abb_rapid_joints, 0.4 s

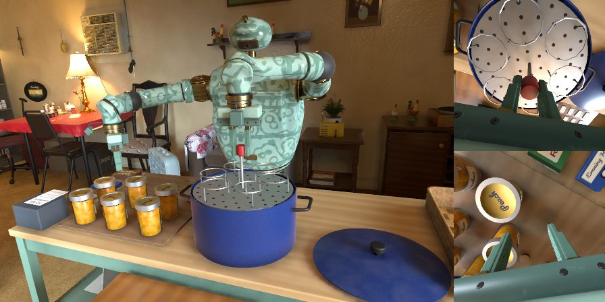R joints 86 62 -74 93 121 -115 -61, 517 -384 929, 0 0 -100, -78 -63 0, 57. L joints 117 15 -105 59 144 -108 84, 614 121 1040, 1 0 -100, -12 99 0, 25. Torso joints 278. Base. Camera 1383 394 1282, -89 -36 -28, -36 93 -5
T_ROB_R: MoveAbsJ [85.8,61.6,-73.8,92.8,121.5,-114.7,-60.8], vmax, fine, tool0;
T_ROB_R: g_MoveTo 57.5;
T_ROB_L: MoveAbsJ [117.3,14.7,-105.4,59.2,144.3,-108.5,83.8], vmax, fine, tool0;
T_ROB_L: g_MoveTo 25.0;
Set_torso [277.8];
Set_base [0.0,0.0,0.0];

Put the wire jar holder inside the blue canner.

T_ROB_R: MoveAbsJ [85.7,61.7,-73.8,92.8,121.4,-114.7,-60.8], vmax, fine, tool0;
T_ROB_L: MoveAbsJ [111.6,16.0,-105.7,62.6,136.9,-101.4,82.6], vmax, fine, tool0;
T_ROB_L: g_MoveTo 12.1;
Set_base [0.0,0.1,0.0];
